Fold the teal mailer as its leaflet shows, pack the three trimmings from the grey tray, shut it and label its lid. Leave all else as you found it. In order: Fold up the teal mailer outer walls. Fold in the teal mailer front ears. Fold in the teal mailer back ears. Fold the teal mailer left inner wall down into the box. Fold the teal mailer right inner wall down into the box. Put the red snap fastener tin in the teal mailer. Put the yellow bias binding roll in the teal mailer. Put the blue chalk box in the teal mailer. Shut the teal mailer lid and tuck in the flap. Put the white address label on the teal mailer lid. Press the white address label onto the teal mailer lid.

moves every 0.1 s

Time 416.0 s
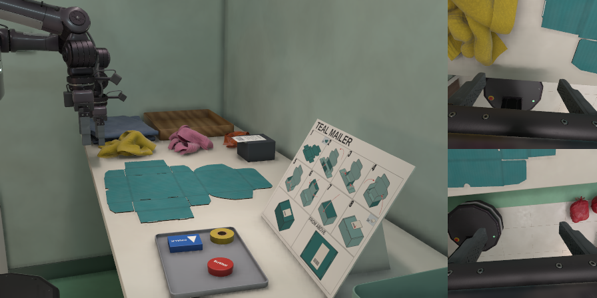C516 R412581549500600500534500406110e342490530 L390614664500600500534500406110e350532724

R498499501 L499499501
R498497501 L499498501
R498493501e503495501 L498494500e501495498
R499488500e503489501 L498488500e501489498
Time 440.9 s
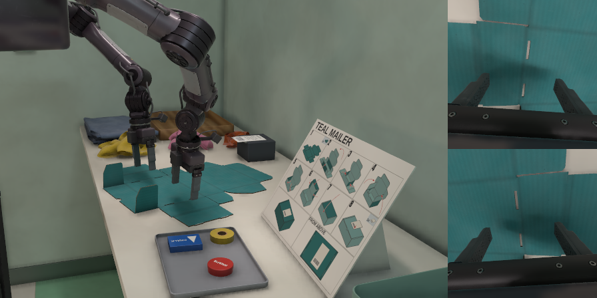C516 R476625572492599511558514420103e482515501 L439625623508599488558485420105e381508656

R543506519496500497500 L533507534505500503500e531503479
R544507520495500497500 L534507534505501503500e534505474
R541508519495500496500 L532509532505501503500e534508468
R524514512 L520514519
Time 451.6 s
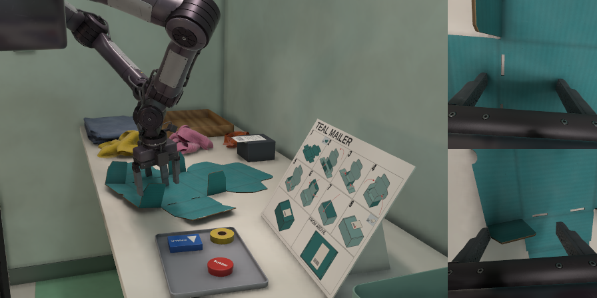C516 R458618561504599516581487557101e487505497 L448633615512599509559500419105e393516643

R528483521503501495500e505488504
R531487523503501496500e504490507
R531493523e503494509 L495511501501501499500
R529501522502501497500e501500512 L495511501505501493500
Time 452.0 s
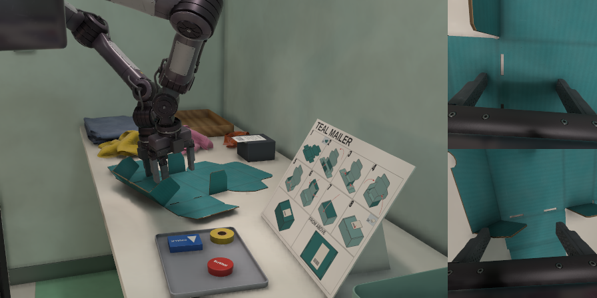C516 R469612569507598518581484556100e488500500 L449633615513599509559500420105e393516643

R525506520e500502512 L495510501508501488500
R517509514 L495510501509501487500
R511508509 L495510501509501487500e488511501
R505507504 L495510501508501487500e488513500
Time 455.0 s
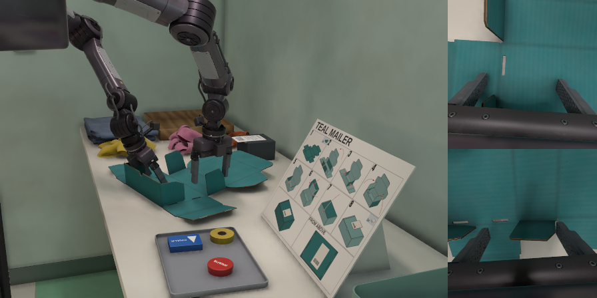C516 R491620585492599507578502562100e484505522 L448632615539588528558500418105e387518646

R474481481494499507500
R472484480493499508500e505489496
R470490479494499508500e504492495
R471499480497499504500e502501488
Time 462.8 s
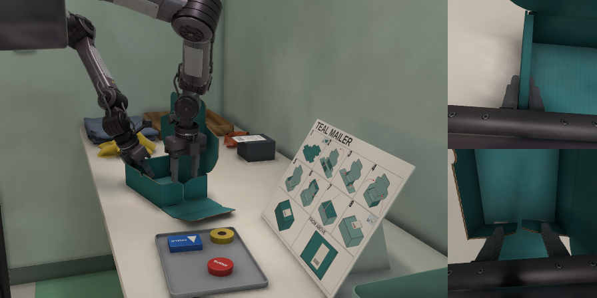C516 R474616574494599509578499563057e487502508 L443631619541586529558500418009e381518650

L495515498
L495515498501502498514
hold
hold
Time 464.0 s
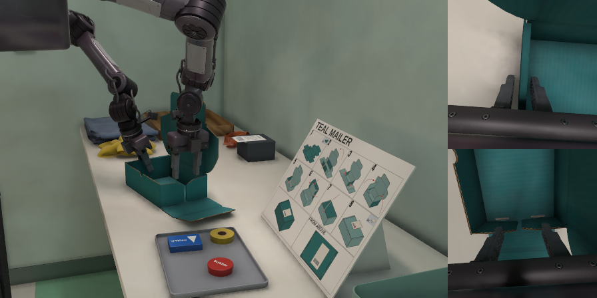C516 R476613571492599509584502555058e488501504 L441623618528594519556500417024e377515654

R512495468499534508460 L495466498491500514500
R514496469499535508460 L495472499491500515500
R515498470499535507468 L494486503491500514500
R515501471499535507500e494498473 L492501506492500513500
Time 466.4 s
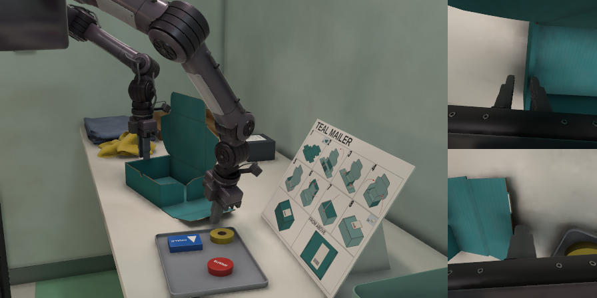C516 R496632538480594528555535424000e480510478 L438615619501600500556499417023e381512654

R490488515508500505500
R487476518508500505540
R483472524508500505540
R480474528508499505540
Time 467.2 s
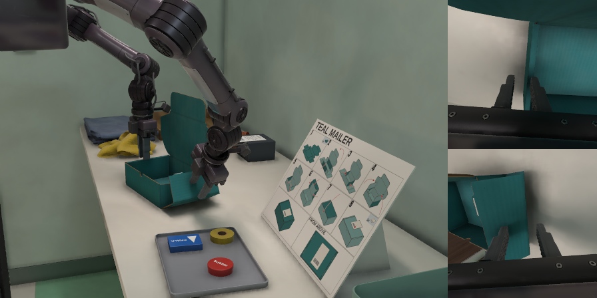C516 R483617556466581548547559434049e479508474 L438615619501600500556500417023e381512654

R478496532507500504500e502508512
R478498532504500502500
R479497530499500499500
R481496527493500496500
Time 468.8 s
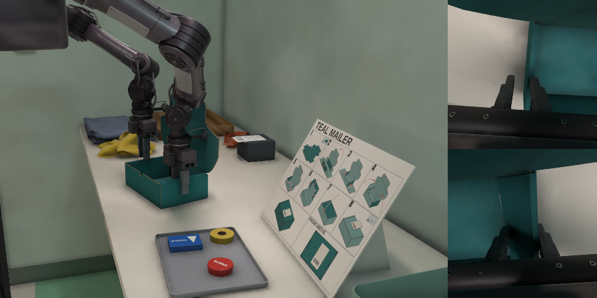C516 R472627573502600497558496419035e480517512 L438615619501600500556499417023e381512654

R501519496495500497500
R500515496497500498490
R501510496498500499475
R499505498
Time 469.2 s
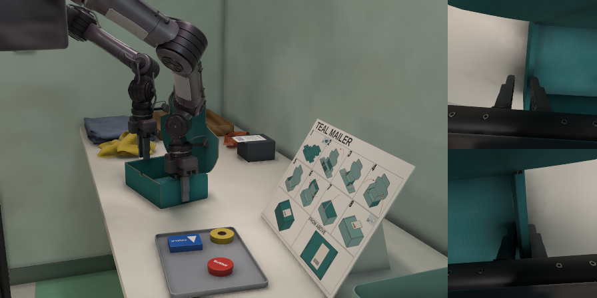C516 R473631570505600493558492419015e478519515 L438615619501600500556500417023e381512654

R498502500
R499502499
hold
R499501499498500499496
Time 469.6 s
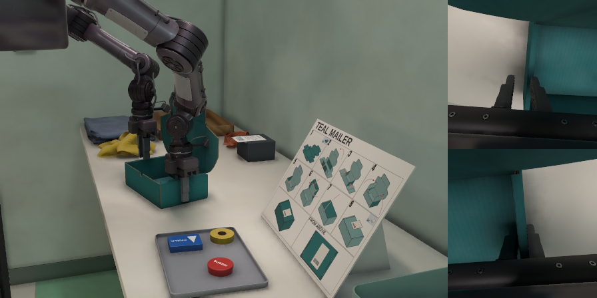C516 R473631570504600495558494419013e479519513 L438615619501600500556499417023e381512654

hold
hold
hold
hold
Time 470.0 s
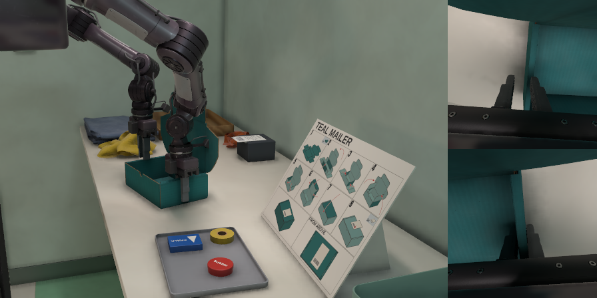C516 R473631570504600495558494419012e479519513 L438615619501600500556500417023e381512654

hold
hold
R499501500499500498500
R500501501506500495500
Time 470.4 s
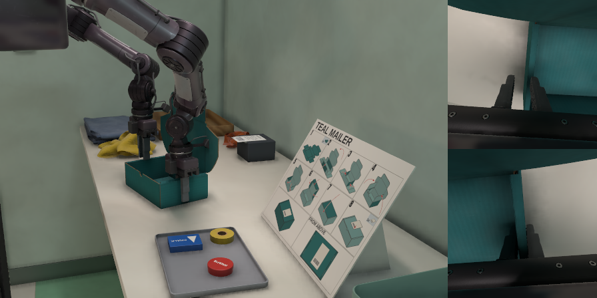C516 R473631570504600497558495419012e479519512 L438615619501600500556499417023e381512654

R500500503513499491500e505496476
R501500503513499486500
R501499502511500484500
R501499503511500484500
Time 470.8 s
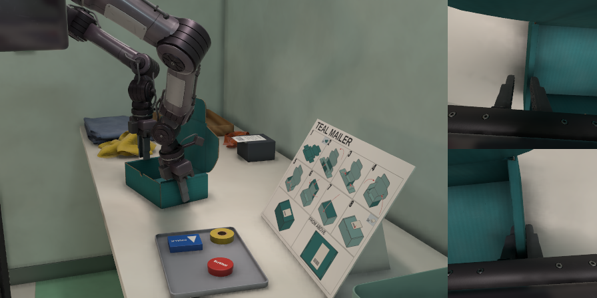C516 R474631571523596517558500419010e480518502 L438615619501600500556500417023e381512654

R502500503510500484500
R502503503510500486500e499501501
R501507502509500488500
R499511500506500492500
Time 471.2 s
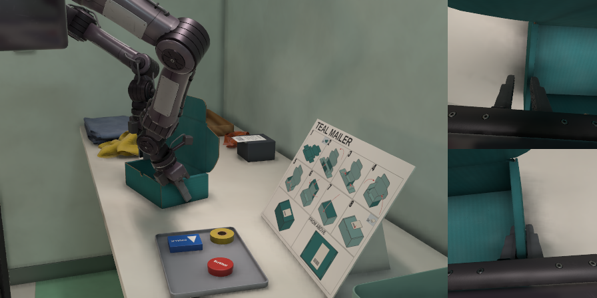C516 R476631572540587529558500419010e480517501 L438615619501600500556500417023e381512654

R497516499503500496500
R496517498
R496516498501499498514
hold
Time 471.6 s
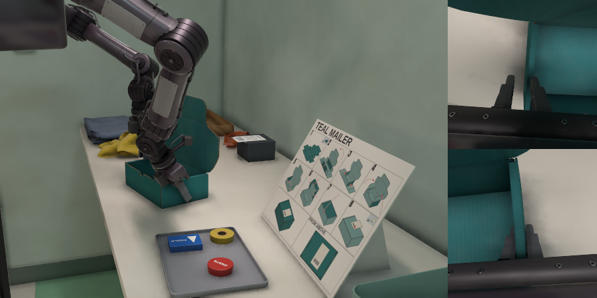C516 R476631572540587528558500418010e480518501 L438615619501600500556499417023e381512654

hold
hold
hold
hold
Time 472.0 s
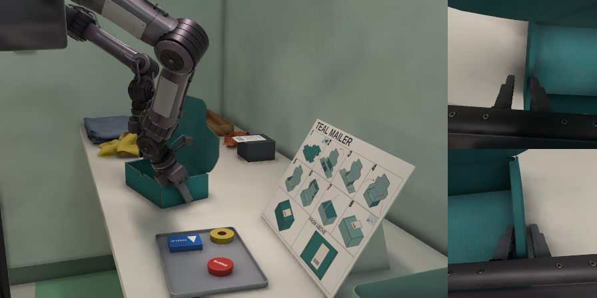C516 R475631572538588529558501419024e480518500 L438615619501600500556499417023e381512654

R498511498501500496500
R497495498497500502500
R496475498494500508500e505490490
R498462500493500510500e507486492
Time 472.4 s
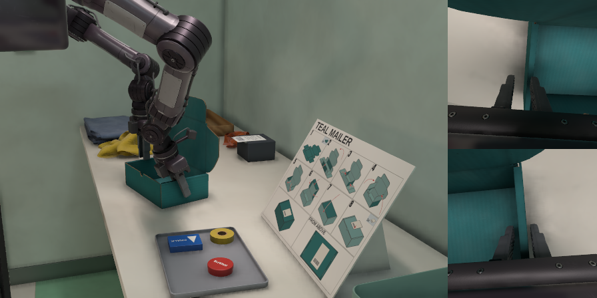C516 R474625572529593522559501419024e481516498 L438615619501600500556499417023e381512654

R498463498491500512500e506488499
R498468497490501514500e506489506
R500473495490501515500
R501487492490500514500
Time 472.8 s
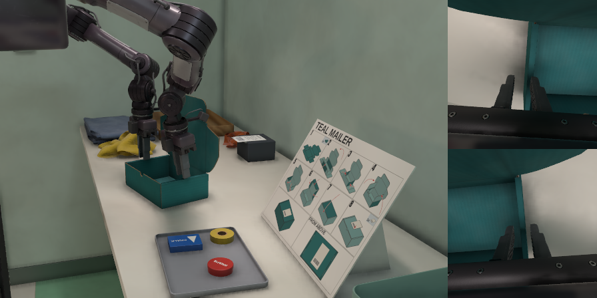C516 R474612570510599508558501419024e484511499 L438615619501600500556499417023e381512654

R502501489490500513500
R502512493494500508500
R501517498
R499514499
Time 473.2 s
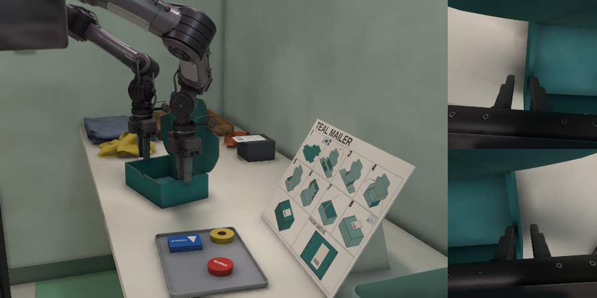C516 R474615568500600501558500419024e483512502 L438615619501600500556499417023e381512654

R500514498 L498504500
L498495499500500501500
R500512497 L497484501499501500508
R500503497 L495474513499509494500e480480520
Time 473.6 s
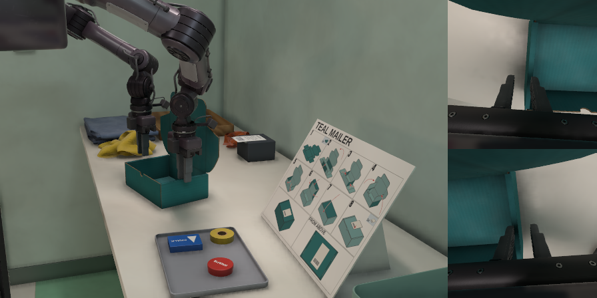C516 R475615568499600501558501419024e483512502 L437611620502600499555498416024e380511655

R501493494499501499540 L488472522498518489500e460474528
R506481478500500498540 L485476525497524485500
R511474459501500497540 L484481524496527483500
R514483444502500497540 L486483521497528483500
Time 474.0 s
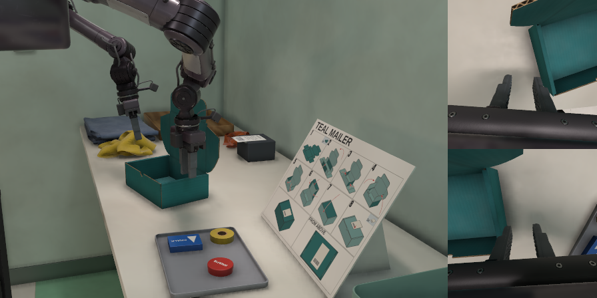C516 R479608557502600501558500419038e485507491 L430601631523597490519486403031e357500665

R516496436502500497540e491478443 L492484519497528482500
R517503434502500497527e486477445 L499485518496528482500
R518503437503500496500e480476446 L504484516496528483500
R517502437503500496500e475476450 L510483514497528483500
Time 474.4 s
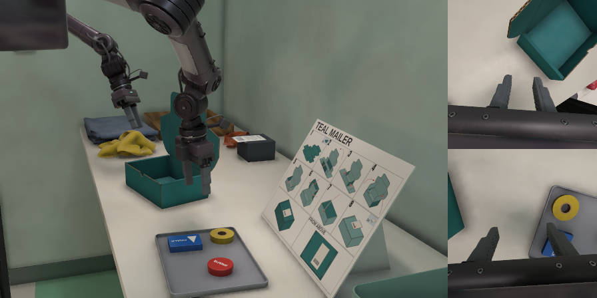C516 R487608528507600505558500419072e479497465 L431594638540587472472482406031e340493667

R516502436502500497500e474475457 L515482511497528482500
R516502437502500497500 L518481508496528482500
R516502436502500496500 L520480505496528482500
R517501436503500496500 L521480505497528483500
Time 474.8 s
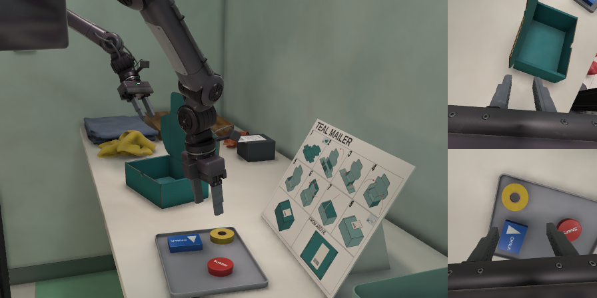C516 R496609500512599509558500419072e467486448 L439585642545573449432492427031e342492667

R516503437503500496500 L520482505497526484500
R514512444502500497500 L512488503498516490500
R512519454501500497500
R506514473
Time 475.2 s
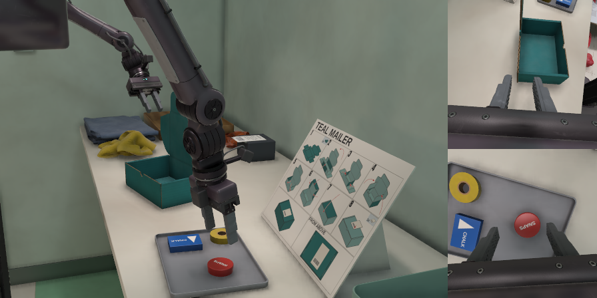C516 R502615477516598512558500419072e462481443 L444581644543567439419500442031e350492668

R500504491 L498500500
hold
hold
hold
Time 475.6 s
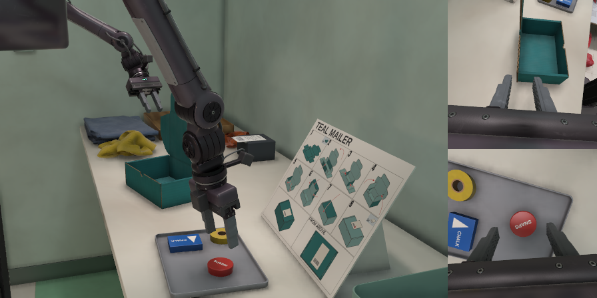C516 R503615477517598512558500419072e462481443 L443581644543567440419499442031e350492668

hold
L499500500
L499501501
hold
L498500500
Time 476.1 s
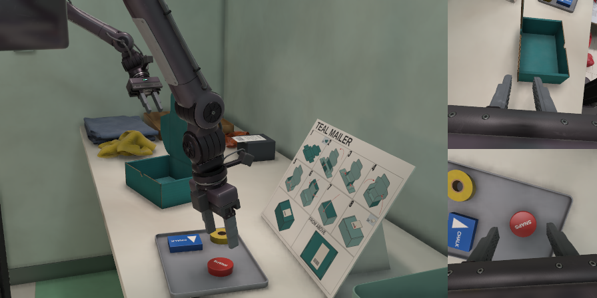C516 R503615477517598512558500419072e462481443 L444582644543567440419499442031e350492668

hold
hold
R498520499501500500500
R498539499
R498540500
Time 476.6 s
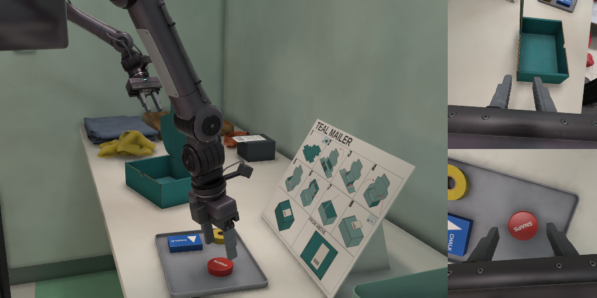C516 R502624477516598512558501419072e465487447 L443582644543567440419500442031e350492668

R499530500
R499516499
R498503500500499499500
R498498500
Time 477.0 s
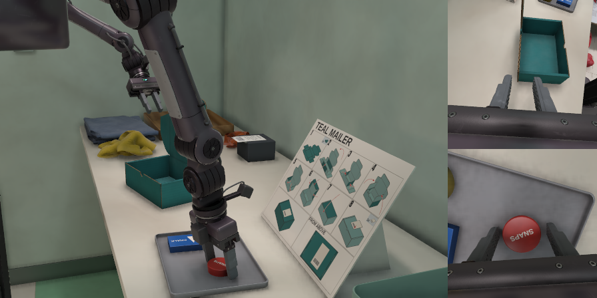C516 R502632477517598513559501419072e468493450 L444582644543567440419499442031e350492668

R498499500500500500496
hold
hold
hold
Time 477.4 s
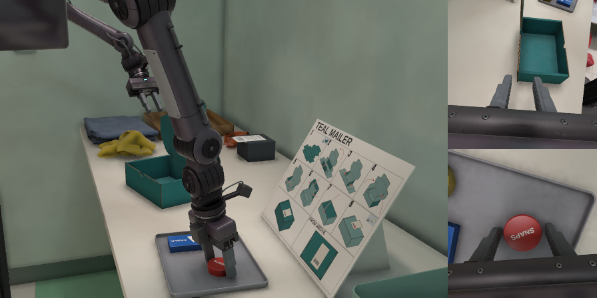C516 R502632476517598513559501419068e468494450 L444582644543567440419499442031e350492668

R499499500500500500496
hold
R499499500500500500496
hold
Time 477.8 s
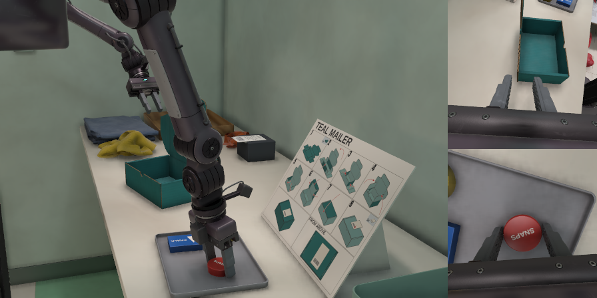C516 R502632476516598513559501419060e468494450 L444582644543567440419499442031e350492668

R499499500500500499496
R499499500
R499499500500500500496
R499499500
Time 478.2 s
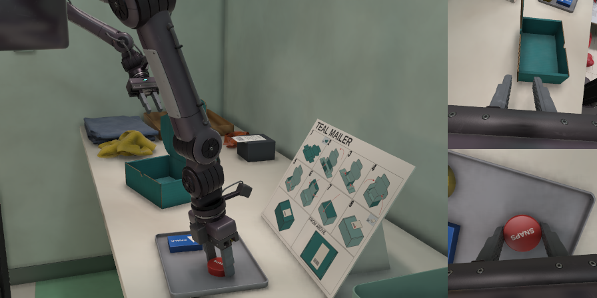C516 R502632476517598513559501419055e468493450 L444582644543567440419499442031e350492668

R499496500
R499482500
R499466500500500500496
R499454500
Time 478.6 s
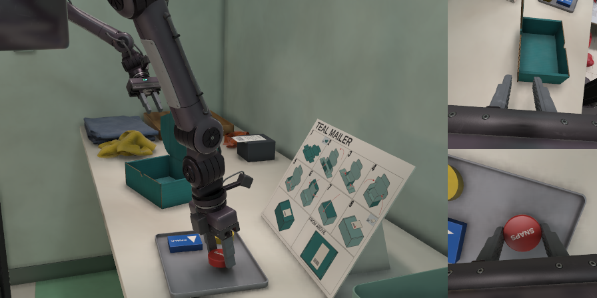C516 R502625476517598513559501419055e466488447 L444582644543567440419499442031e350492668

R498450500
R498467500
hold
hold
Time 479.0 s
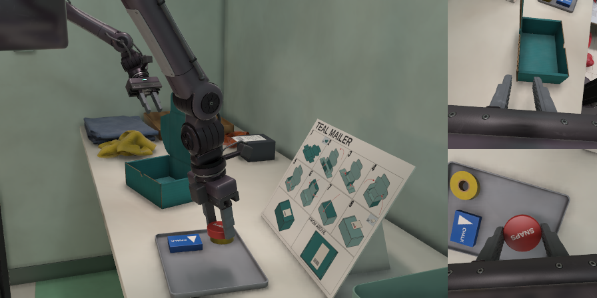C516 R502611477517598513559501419055e460478441 L443582644543567440419500442031e350492668

hold
hold
hold
R497498499
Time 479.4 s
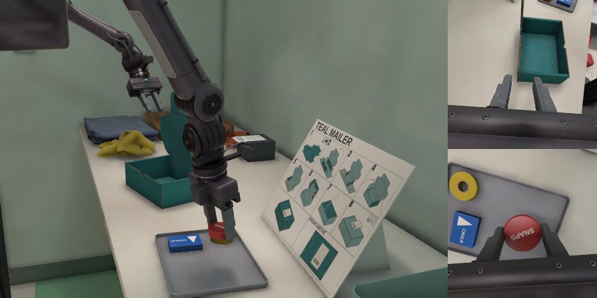C516 R502611477517598513559501419055e460478442 L444582644543567440419499442031e350492668

R497498499
hold
hold
hold
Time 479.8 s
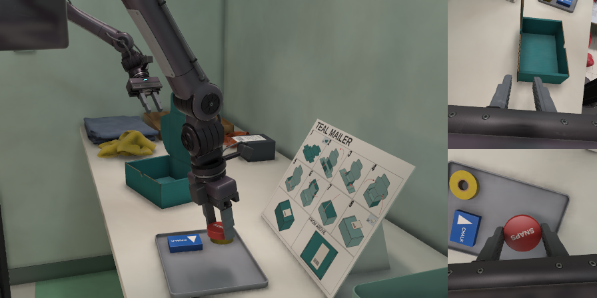C516 R502611476517598513559501419055e460478441 L444582644543567440419499442031e350492668

R493498526
R486496553
R483495564
R483495564
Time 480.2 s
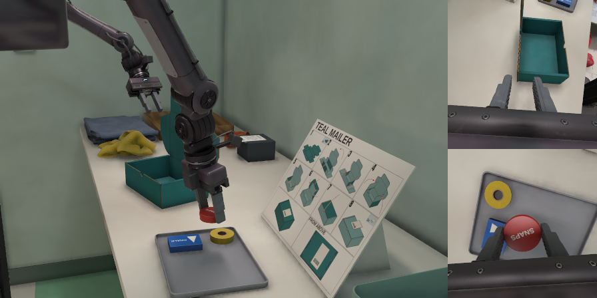C516 R496610498517598513559501419055e463482444 L444582644543567440419499442031e350492668

R484495563
R484495561e523522525
R483496561e526522530
R484495561e527522536
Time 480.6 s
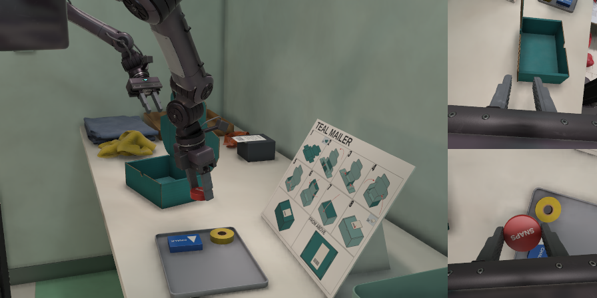C516 R488608525517598513559501419055e472491454 L444582644543567440419499442031e350492668

R483496561
R484495562
R483496562
R483496561
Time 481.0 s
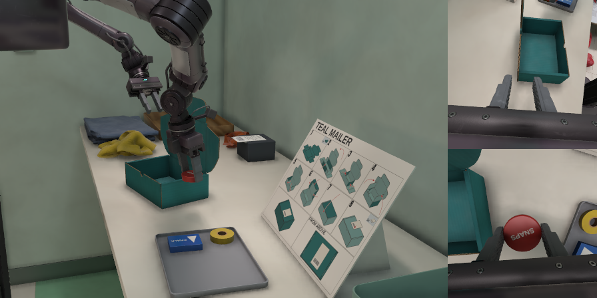C516 R481607553517598513559501419055e481502474 L444582644543567440419499442031e350492668

R482496560e512521559
R480497560e508518562
R476500558e501519562
R472502557e494519561 Le505498500
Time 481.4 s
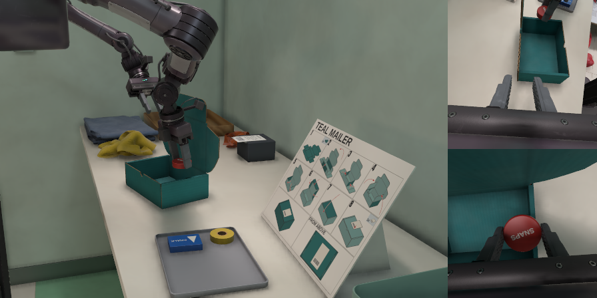C516 R471606579517598512559500419055e484511500 L443582644543567440419499442031e350492668

R470502556e488517561
R470503555e483514560
R471507554e478512558
R475514550e474510553
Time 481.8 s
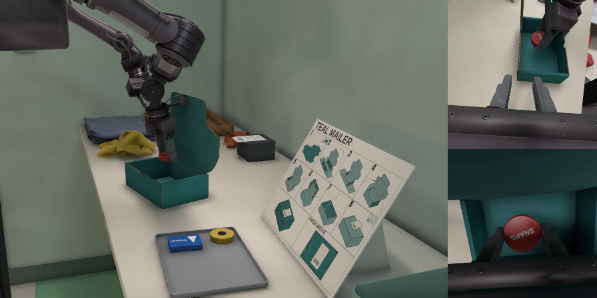C516 R458609603517598512558500419055e476518526 L443582644543567439419499442031e350491668

R487533535e474512537
R500549518e476514523
R506544505
R505530500
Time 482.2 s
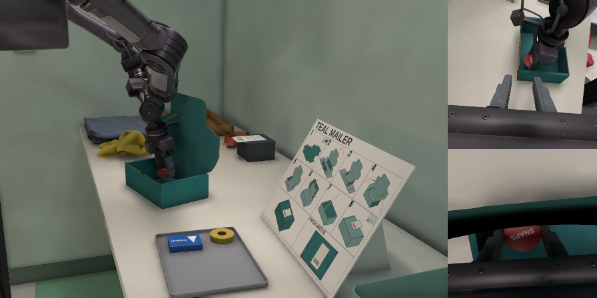C516 R457627612517598512558500419055e465523538 L443582644543567440419499442031e350491668

R503519498
R501511499500500500513
hold
hold
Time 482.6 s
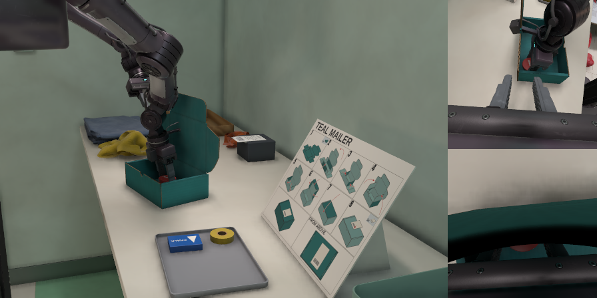C516 R457632612517598512558500419057e462525539 L443582644543567440419499442031e350491668

hold
R500499498
hold
R499496498
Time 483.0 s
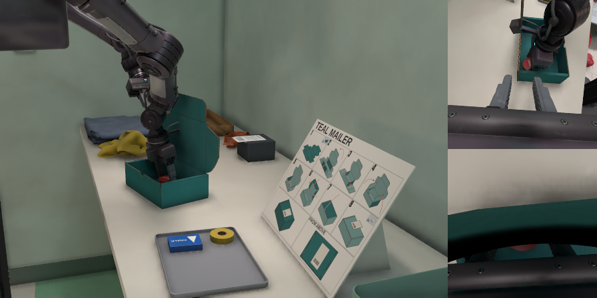C516 R457632611517598512559500419068e463525539 L443582644543567440419499442031e350491668

R496481496
R493463494e516489491
R493449490e521485488
R496446483e521485484
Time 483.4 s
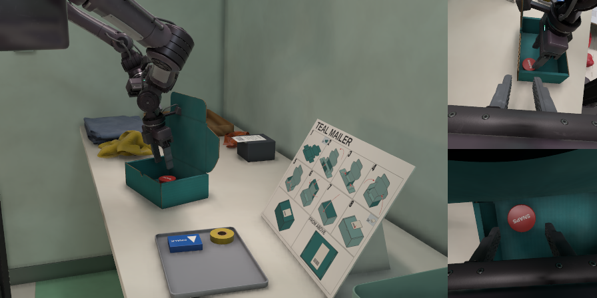C516 R455614609517598513559501419068e469521534 L443582644543567439419499442031e350491668

R507461467500498500500e523487470
R519480451500497500500e525488455
R527491443500497500500e523488446
R529496442500497500500e517486444
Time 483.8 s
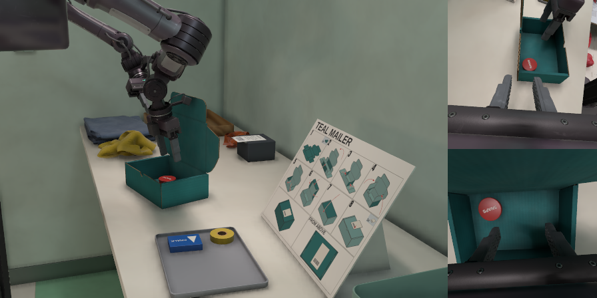C516 R464606588516598514562501422068e480515516 L443582644543567439419499442031e350491668

R528497442499497500500e512484443
R527497443499496500500e507482443
R526499444500495500500e502480443
R526501443500493500500e496478444
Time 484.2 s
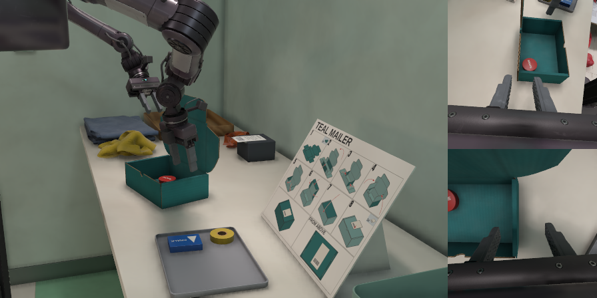C516 R477605564515598514567500426068e484507489 L443582644543567440419499442031e350491668

R526503442500492500500e491477446
R525504442500491500500e487478451
R524505442500490500500e484479455
R524505443500490500500e483479461
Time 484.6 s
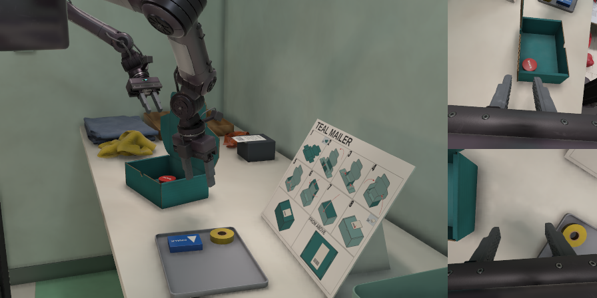C516 R489607539513598516577501436068e479497466 L443582644543567440419499442031e350491668

R525504443500490500500
R524505444500490500500
R521514450500491500500
R516522460500493500500
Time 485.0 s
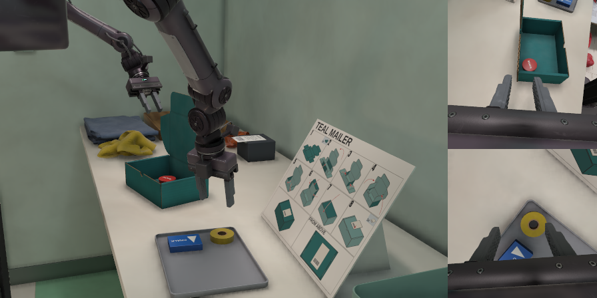C516 R500612516510598518585501448068e472490454 L443582644543567440419500442031e350491668

R509515477500496499500
R502504492
hold
hold
